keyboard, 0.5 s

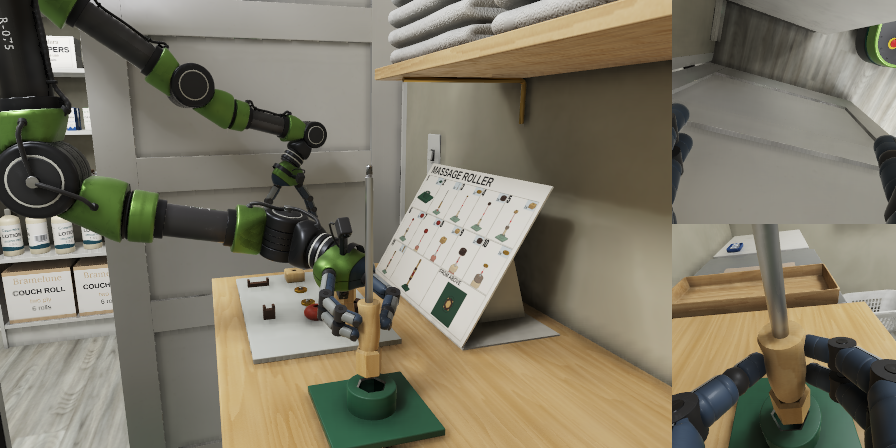R 38 254 567, 26 31 -91, -96 0 -27, 23, tips 0 -20 146, 12 19 146, -12 21 146. L -136 271 1325, 0 100 0, -89 0 -46, 126, tips 0 75 145, 12 -74 147, -12 -74 147. Base. Camera 378, 0 22 98, 100 1 0

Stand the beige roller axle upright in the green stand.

R> d4 f10 s3 i1 e1 x15
